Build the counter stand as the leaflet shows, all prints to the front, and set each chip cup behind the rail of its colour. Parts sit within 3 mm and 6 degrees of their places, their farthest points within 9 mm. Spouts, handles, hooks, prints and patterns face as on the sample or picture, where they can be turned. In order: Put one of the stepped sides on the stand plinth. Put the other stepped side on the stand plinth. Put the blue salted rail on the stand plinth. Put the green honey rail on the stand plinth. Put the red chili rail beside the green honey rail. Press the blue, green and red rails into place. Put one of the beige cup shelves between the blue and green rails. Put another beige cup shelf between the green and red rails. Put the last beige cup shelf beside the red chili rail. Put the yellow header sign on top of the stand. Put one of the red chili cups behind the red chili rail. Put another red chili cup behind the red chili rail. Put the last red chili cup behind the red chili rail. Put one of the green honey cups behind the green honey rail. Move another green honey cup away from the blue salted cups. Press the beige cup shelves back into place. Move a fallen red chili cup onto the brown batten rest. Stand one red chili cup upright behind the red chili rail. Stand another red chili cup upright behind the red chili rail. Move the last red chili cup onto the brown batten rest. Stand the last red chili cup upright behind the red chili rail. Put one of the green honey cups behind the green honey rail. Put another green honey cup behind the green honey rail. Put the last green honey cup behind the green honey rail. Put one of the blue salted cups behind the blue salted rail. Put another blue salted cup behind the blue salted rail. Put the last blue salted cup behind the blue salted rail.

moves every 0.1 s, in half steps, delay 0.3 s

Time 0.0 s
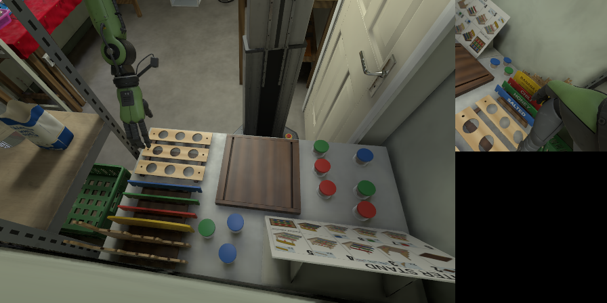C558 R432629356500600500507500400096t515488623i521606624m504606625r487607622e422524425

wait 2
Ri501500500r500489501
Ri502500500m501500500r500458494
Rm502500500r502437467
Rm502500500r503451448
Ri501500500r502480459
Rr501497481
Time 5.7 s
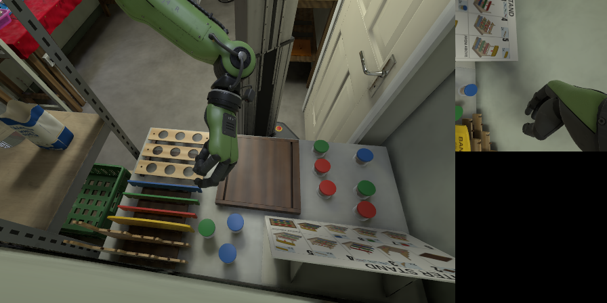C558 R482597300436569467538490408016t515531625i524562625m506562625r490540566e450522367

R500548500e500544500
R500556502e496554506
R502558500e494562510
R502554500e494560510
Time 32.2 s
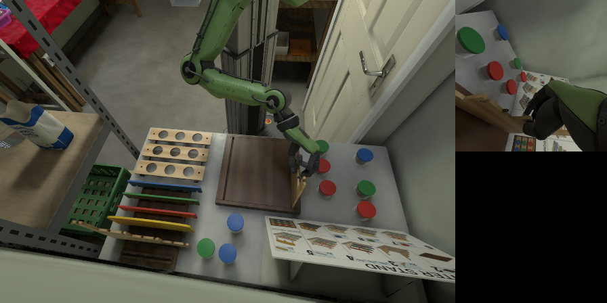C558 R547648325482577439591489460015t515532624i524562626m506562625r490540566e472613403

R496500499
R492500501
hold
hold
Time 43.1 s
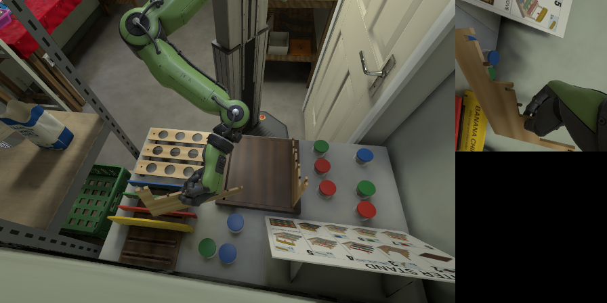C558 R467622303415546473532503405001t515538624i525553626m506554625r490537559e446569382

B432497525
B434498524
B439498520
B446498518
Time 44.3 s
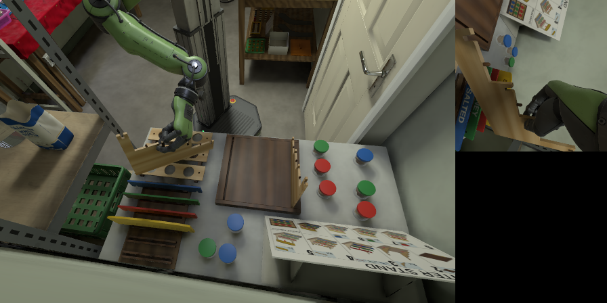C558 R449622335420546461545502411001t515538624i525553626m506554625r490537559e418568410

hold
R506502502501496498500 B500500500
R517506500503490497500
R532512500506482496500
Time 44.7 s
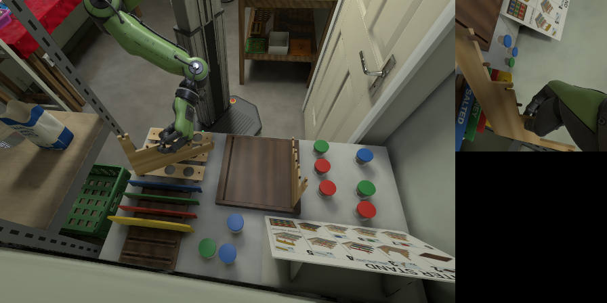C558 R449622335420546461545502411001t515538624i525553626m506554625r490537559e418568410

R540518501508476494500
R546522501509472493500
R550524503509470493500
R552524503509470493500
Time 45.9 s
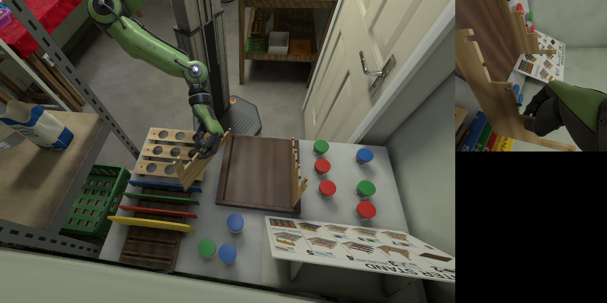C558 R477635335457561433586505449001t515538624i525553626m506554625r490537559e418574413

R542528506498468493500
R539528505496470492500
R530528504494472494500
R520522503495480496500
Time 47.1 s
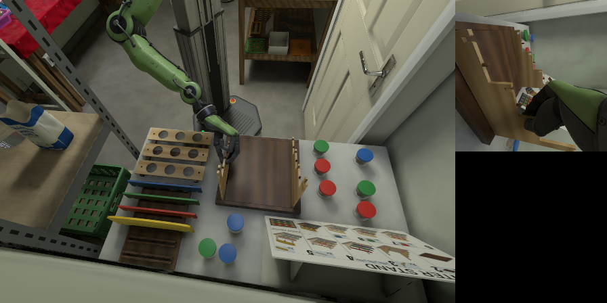C558 R492646336491561421599496485001t515538624i525553626m506554625r490537559e420588420

hold
hold
hold
hold
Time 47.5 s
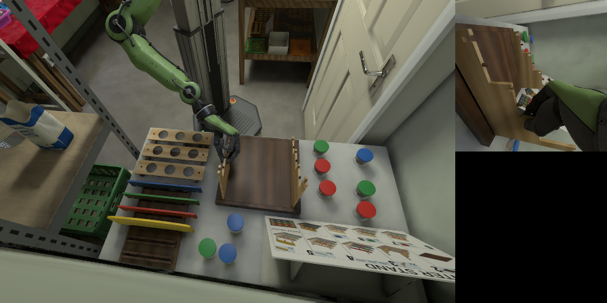C558 R492646336493561421599494486001t515538624i525553626m506554625r490537559e420588420

hold
R500504500
R500508500
R500510500
R499508497
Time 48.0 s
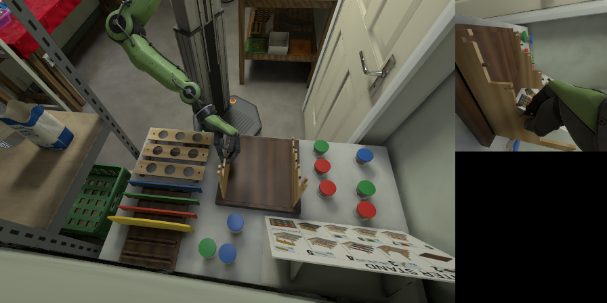C558 R492646336493561421599494486001t515538624i525553626m506554625r490537559e420588420

R499506497500502500500
hold
R500502500500500500500
hold
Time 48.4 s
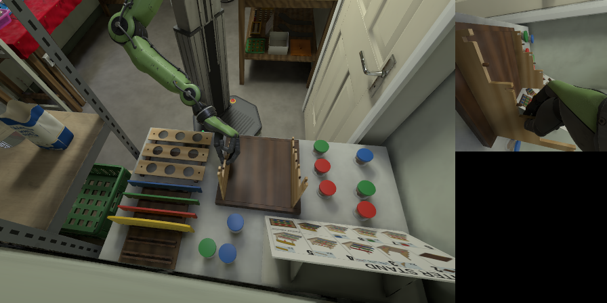C558 R492647336493561421599494486001t515538624i525553626m506554625r490537559e421590421

hold
Rt501507498i498496498m500498499r500503507
Rt503523491i496488495m500490495r500503505
R497506497t506537480i495480491m499483490r500502501
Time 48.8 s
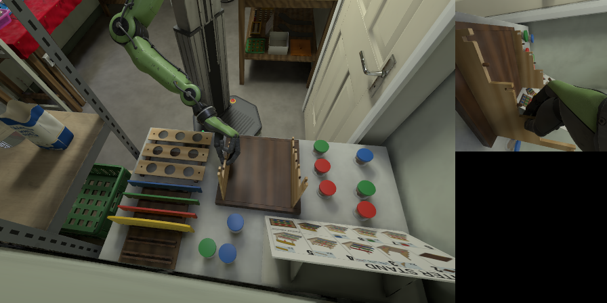C558 R492647336492561421599494486001t514538624i525553626m506554625r490537559e421590421

R496508494t507541476i494477489m498480488r500500497
R496512494i495477488r500500497
R494518494500502500500r500500497
R493522495r500500497
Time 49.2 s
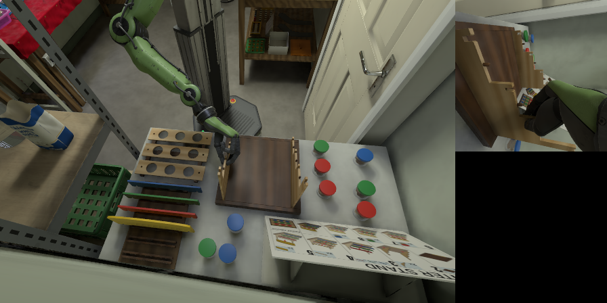C558 R492648336493561421599494486000t514539624i522553626m507554625r490540563e421591421

R491526495i494479489r500501497
hold
hold
Rt509540476r500501499
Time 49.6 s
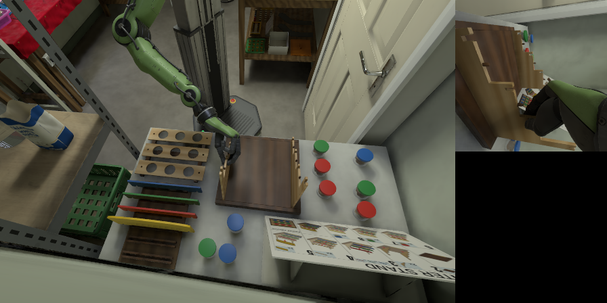C558 R493648336493560420599493486000t513539624i524552626m507554624r490540559e422593422

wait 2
Rt504522491i497489495m499490495
Rt501500500i500499500m500499500
Rt500498500i500501500m500501500
Rt501498500i500502500m499502500
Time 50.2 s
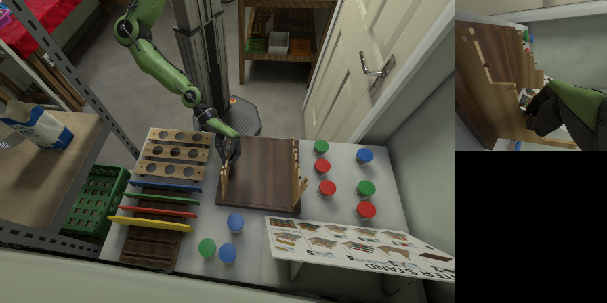C558 R493649336493560420599493486000t511540623i524553626m507555625r490542557e423594422

R496504499t501498500i500503500m500504500
Rt502495500i500509500m500506500r500499503
Rt503495500i500507499r500499505
Rt502497500i500504499m499502500r500499506
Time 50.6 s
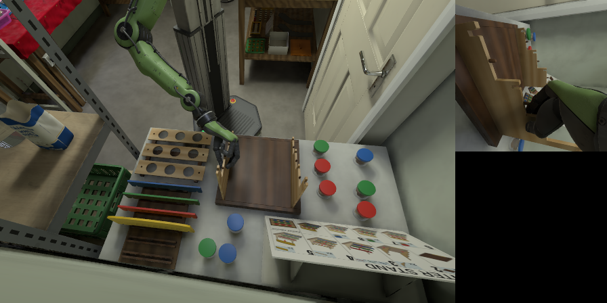C558 R491652335492561421599494485006t511536624i524556626m507557625r490542557e423594423

Rt502499501r500499505
Rr500500504
R500492500
R500482500
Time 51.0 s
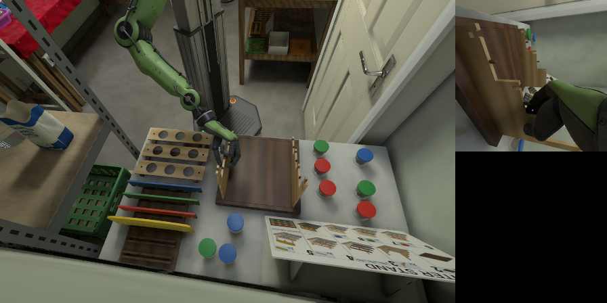C558 R491651335492561421599494485015t514532624i524562625m506562625r490540563e423594423

R504476514504498499500r500500501
R512478538509496499500
R509486558515494501500
R499496570518494504500
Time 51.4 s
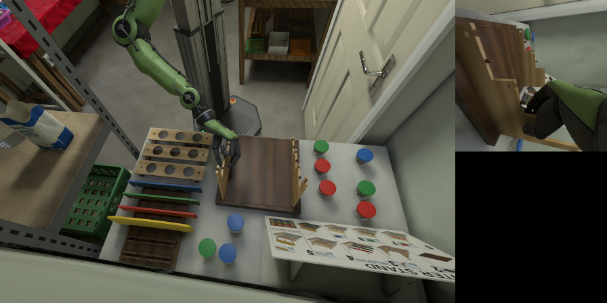C558 R491649336493562422599494486015t515532625i524562625m506561625r490541566e421590421

R491506561517496506500
R493512538509500503500
R494516517504502501500
R495516507
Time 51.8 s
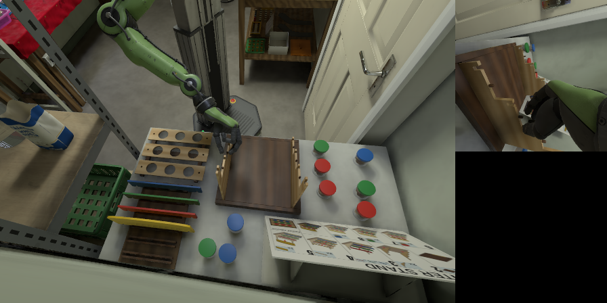C558 R492648349494569428599497489015t515532625i524562625m506561625r490540566e415580419

R495514502
R495516502
R495516502
R495516502
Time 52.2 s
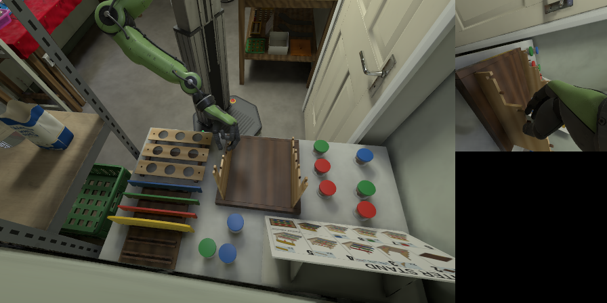C558 R491651351493571430599498488015t515532625i524562625m506561625r490540566e415582421

R497512503
R497508501
R500498500i499499500
R503488499
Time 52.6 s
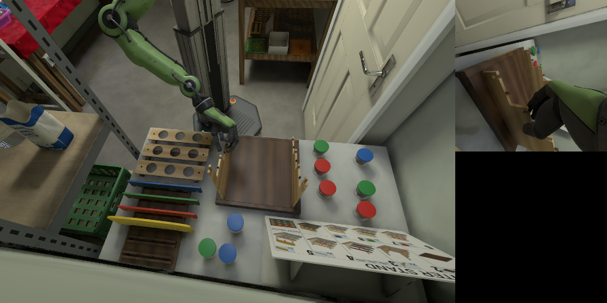C558 R490654351493571429599498488016t515532625i524563625m506561625r490540566e415585423

R505480498
R508474496
R508474496
R504480499502500501500
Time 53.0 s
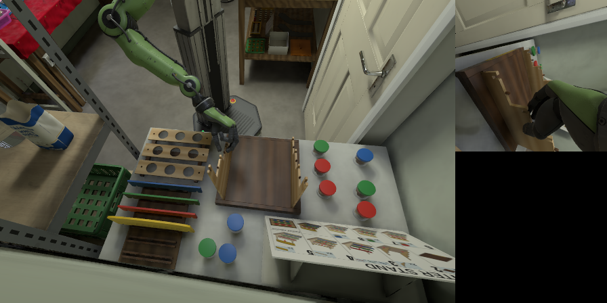C558 R490652351493571430599498488015t515532625i523562625m506561625r490540566e415583422

R502488501
hold
hold
hold
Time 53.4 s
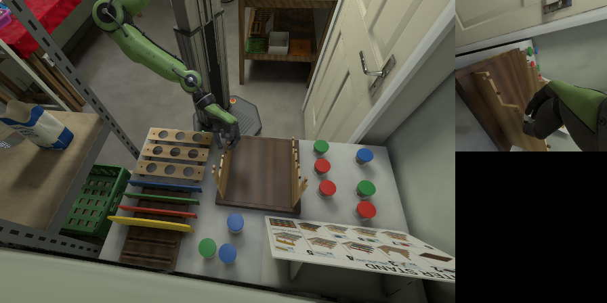C558 R491648351493571430599498488015t515532625i523562625m506561625r490540566e415578418

R504502512503500499500
R508504524504498499500
R509512546507498498500
R510520563509498499500
R506530574511498500500
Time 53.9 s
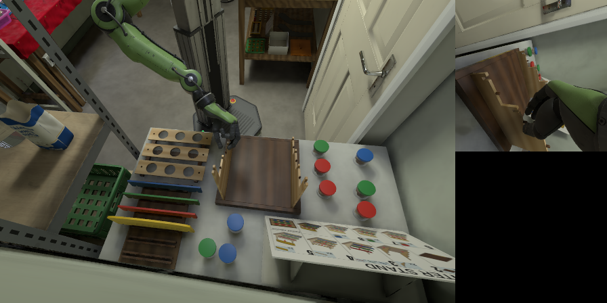C558 R492648352493572431599498488015t515532625i523562625m506561625r490540566e414578419

R498536573513498500500
R495536556508500501500
R495532532504502499500
R497524514
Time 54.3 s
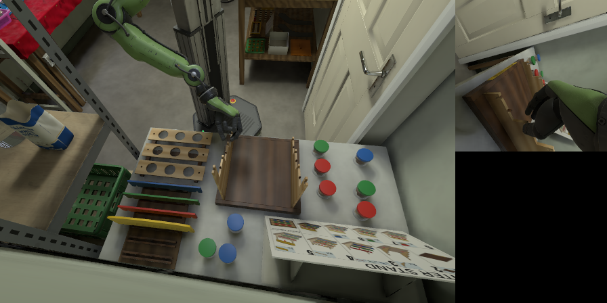C558 R493653365494576436599498489015t515532625i523562625m506561625r490540566e412582424

R498516506500502500500
R497514503
R497516503i501502501
R497516503
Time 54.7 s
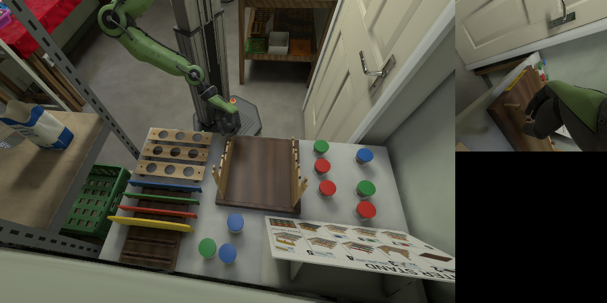C558 R493659371494578438599498489015t515532625i523561625m506561625r490540566e412588430

R497518501499502502500i502502501
R499518502i502503501
R497518503499502502500
R495518502i503507502
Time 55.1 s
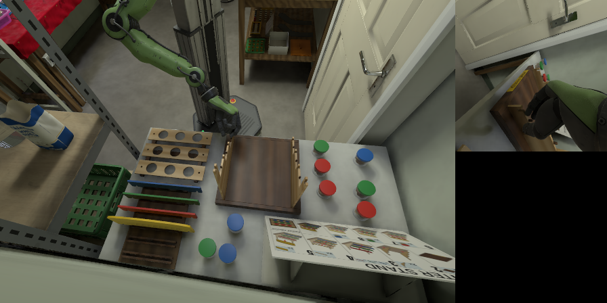C558 R493661372494578437599498488014t515532625i523560625m506561625r490540566e412592433

R492516499
R488510498i504511504
R485502495503500503500i504512504
R487492493i504513504
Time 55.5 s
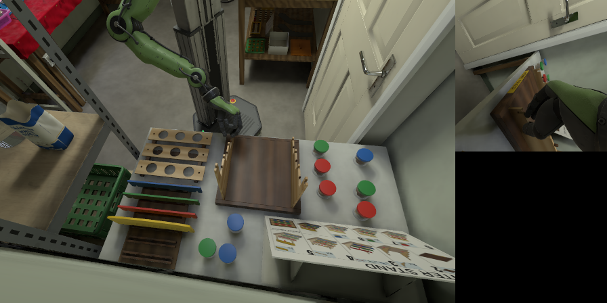C558 R494662373494577436599497488012t515532625i522555623m506561625r490540566e413594434

R493484491504500501500i503511503
R498480493i502508502
R501480498502498501500i499498499
Ri497493498
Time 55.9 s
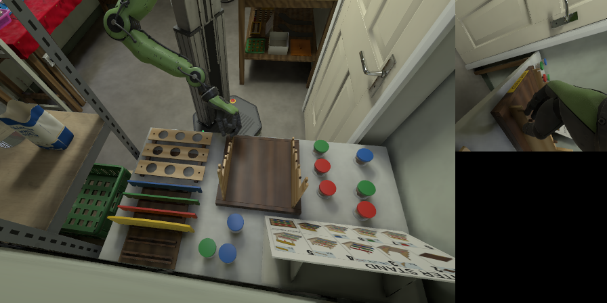C558 R493660372494578438599498488017t515532625i526565627m506561625r490540566e412589430

hold
hold
hold
R501490490499504502500i500499500
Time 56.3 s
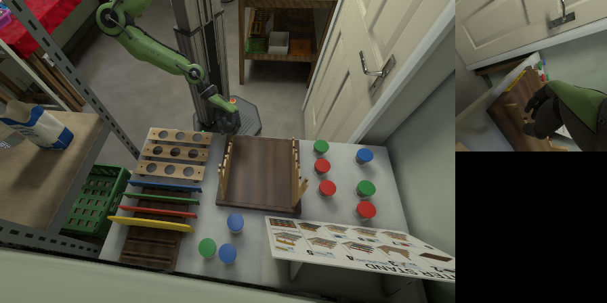C558 R493658372494579439599499489016t515532625i524564626m506561625r490540566e411585428

R501478479497508503500
R499464460494514504500
R498458440490520505500
R495452424486524504500
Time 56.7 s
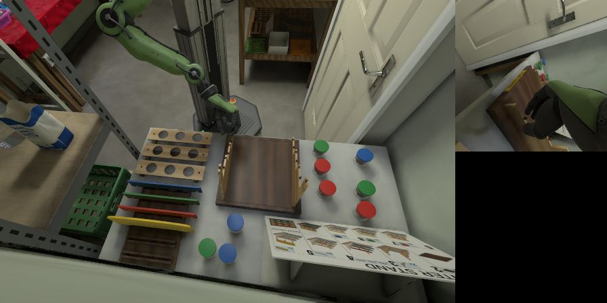C558 R493656370493578438599499487015t515532625i524562626m506561625r490540566e412584426

R493452417484524503500
R492454413485526501500
R491458412485526499500
R491466416486528497500
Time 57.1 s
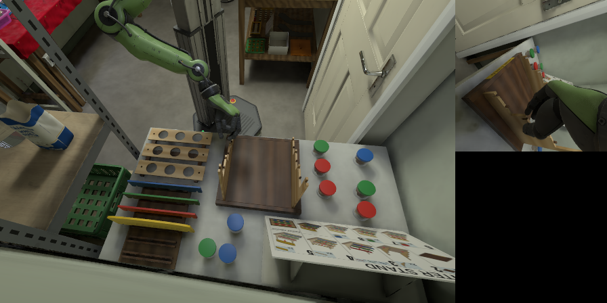C558 R491647357481573435596501473015t515532625i524562626m506561625r490540566e415581420

R493476423491526497500
R497492448495518496500
R500506475499510497500
R500514494
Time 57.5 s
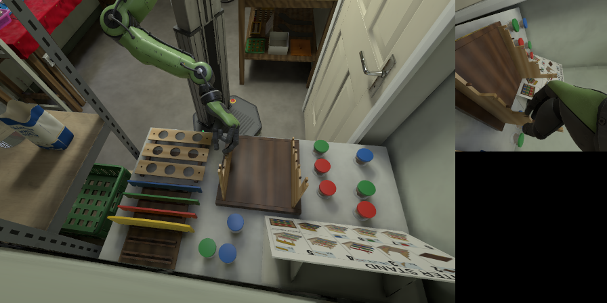C558 R488639340469567433589496455015t515532625i524561625m506561625r490540566e421587418

R497516501502500501500
R497522503
R499528504504500501500i502502500
R497528503i502503501
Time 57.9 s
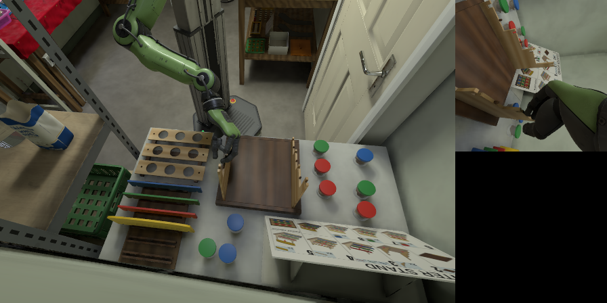C558 R488640335466567434586494449014t515532625i523560625m506561625r490540566e424591419

R494526504i503503501
R493516502i503504502
R492504497501500503500i504504502
R495494496499500502500i503505502
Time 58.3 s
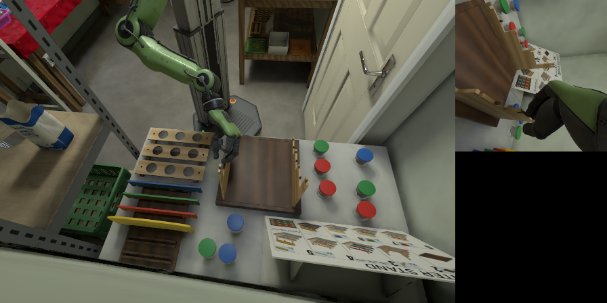C558 R489640335466567434586494450014t515532625i522559624m506561625r490540566e425592419

R497486497i503505501
R500488500499500502500
Ri499499499
Ri498498499
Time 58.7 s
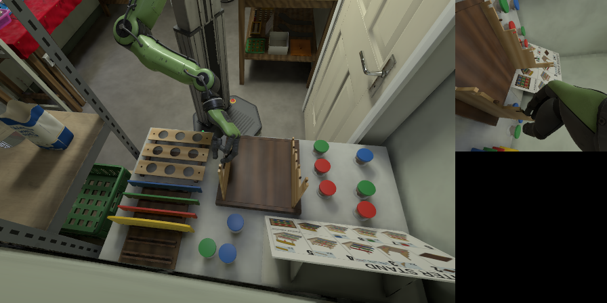C558 R488639334466567434586494449016t515532625i525563626m506561625r490540566e424590418

R501500503500500500500i498498500
R500500500
R500500500i500499500
hold
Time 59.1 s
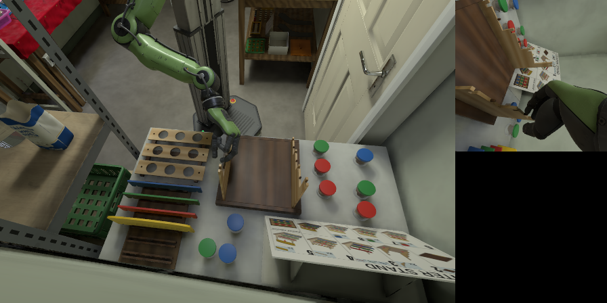C558 R488638334465566434586494449016t515532625i524563625m506561625r490540566e424590418

R499500502500504500500
R500500500503508499500
R504500501503516499500
R504500501505520498500
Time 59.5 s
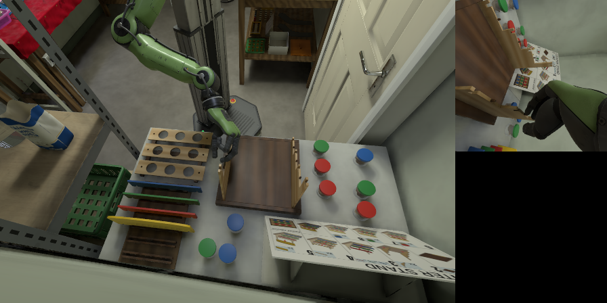C558 R488638335465566434586494449015t515532625i524562625m506561625r490540566e424590418

R504502499505518498500
R503506499505514498500
R502512501504508499500
R499516502
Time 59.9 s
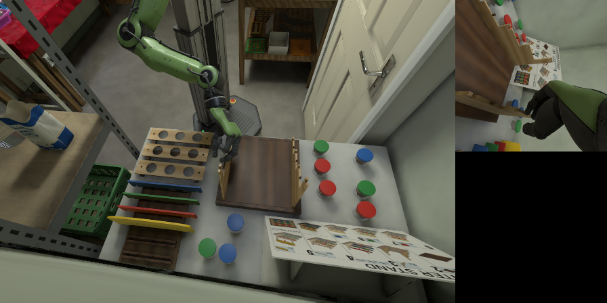C558 R488638335459569440580495440015t515532625i524562625m506561625r490540566e428595418

R497518503502500501500
R495522507504500499500
R495526507
R496526505
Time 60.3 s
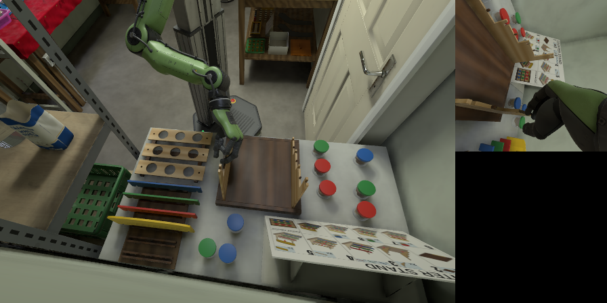C558 R489640335457570443577496436015t515532625i523561625m506561625r490540566e431597419

R497522503504500501500
R497518503i502502501
R498506499501500503500
R498494495499500502500
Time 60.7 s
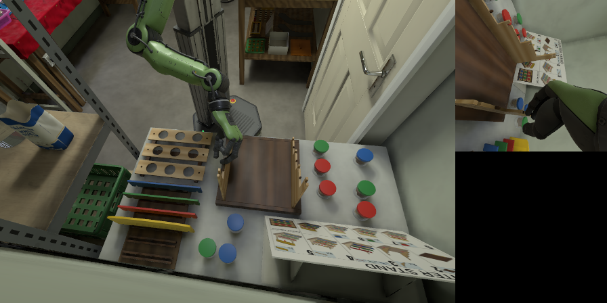C558 R488642336457571444577496436015t515532625i522561625m506561625r490540566e431598420

R500484494497500501500i502502501
R503476497497500501500i501501501
R502480501497500501500i500499500
Ri499499499
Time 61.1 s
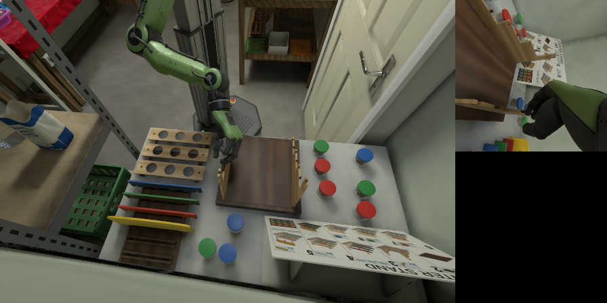C558 R488641335457571444576496436015t515532625i524562626m506561625r490540566e430597419

hold
hold
hold
hold
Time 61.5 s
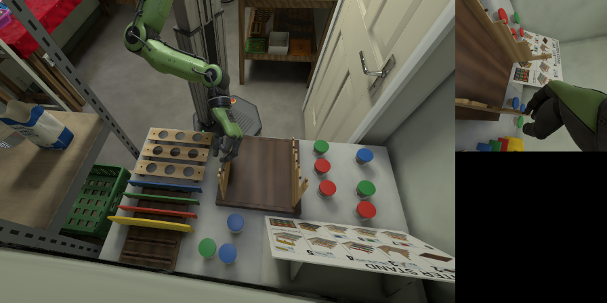C558 R488638335456569443576495436015t515532625i524562625m506561625r490540566e430596418

R499492502
R497488501499502497500
R492496499500506489500
R484508498502510482500
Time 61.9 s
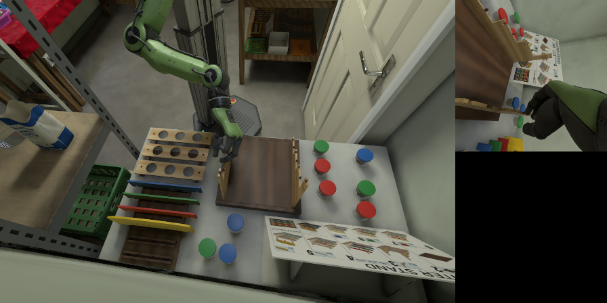C558 R488638335456569443576495436015t515532625i524562625m506561625r490540566e430596418

R473514499504512478500
R465516498504514476500
R459518496504516476500
R455518495505516479500
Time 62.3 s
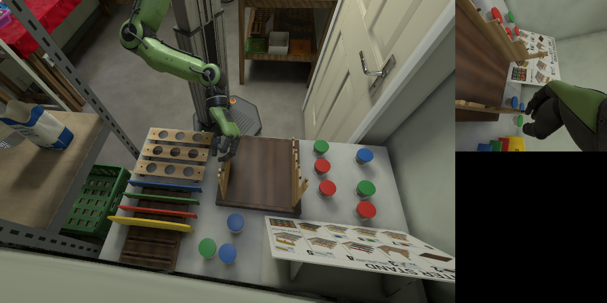C558 R486638335460573445572489432015t515532625i524562625m506561625r490540566e426591418

R453518496505516480500
R450518497507518481500
R448518497507518481500
R446516496506518483500
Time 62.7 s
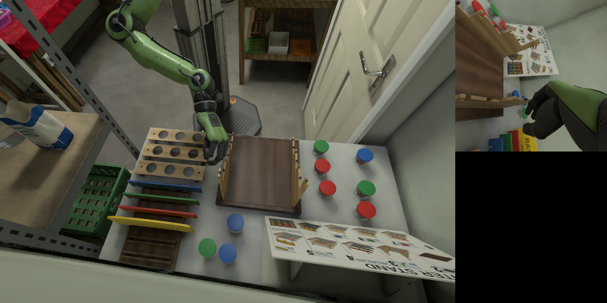C558 R477642334467581452562480424015t515532625i524562625m506561625r490540566e420582416

R446516498507518486500
R444518497507518486500
R442518497507518486500
R441516498507520486500
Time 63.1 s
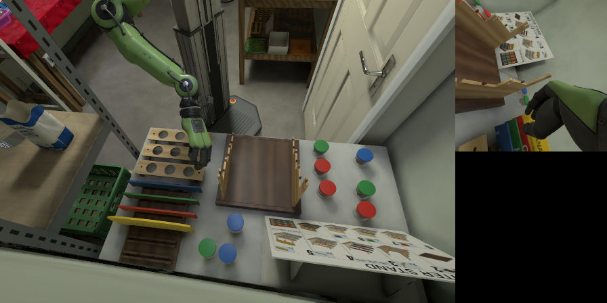C558 R467645334472587459549476416015t515532625i524562625m506561625r490540566e416573414

R441516498507520486500
R439516498507520486500
R439514498507522486500
R439512500507522487500
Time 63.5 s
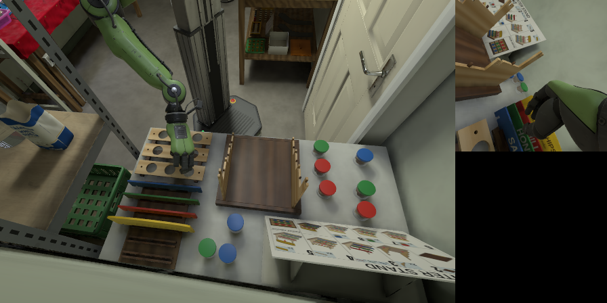C558 R455649333476591467535476409015t515532625i524562625m506561625r490540566e415564411

R439512500508522488500
R439512500508522488500
R442512501506522489500
R449510501505520491500
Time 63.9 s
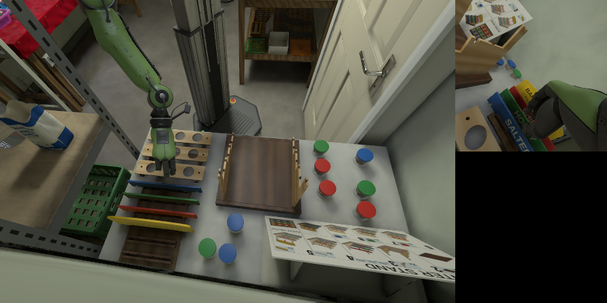C558 R442652333481595475518478404015t515532625i524562625m506561625r490540566e417556408

R461506501505514493500
R474504501504510495500
hold
R496500501
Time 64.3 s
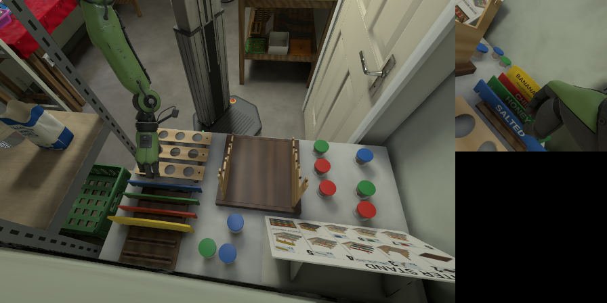C558 R431655333486597482503482402015t515532625i524562625m506561625r490540566e419553405

hold
hold
hold
hold
